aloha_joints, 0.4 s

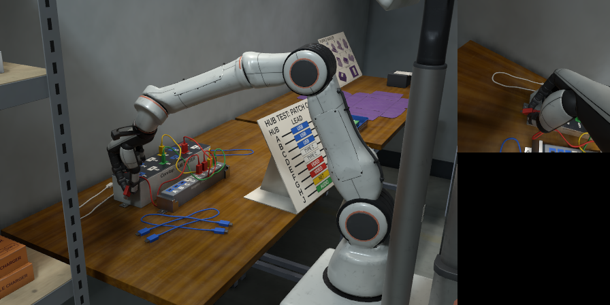R joints -10 19 94 -34 42 27, 724 87 955, -3 0 -100, 97 -22 -3, 0, tips 15 48 176, 24 73 175, 9 64 89, -15 61 79, -31 60 72. Torso joints 434. Base. Camera -225 1035 1560, 50 -79 -36, -84 -54 1
[-0.175, 0.329, 1.644, -0.591, 0.733, 0.469, 0.00, 0.015, 0.048, 0.176, 0.024, 0.073, 0.175, 0.009, 0.064, 0.089, -0.015, 0.061, 0.079, -0.031, 0.060, 0.072, 0.434, 0.000, 0.000, 0.000]

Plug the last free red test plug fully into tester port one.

[-0.211, 0.359, 1.480, -0.776, 0.950, 0.396, 0.00, 0.019, 0.062, 0.172, 0.026, 0.060, 0.170, 0.009, 0.064, 0.089, -0.015, 0.061, 0.079, -0.031, 0.059, 0.072, 0.434, 0.000, 0.000, 0.000]
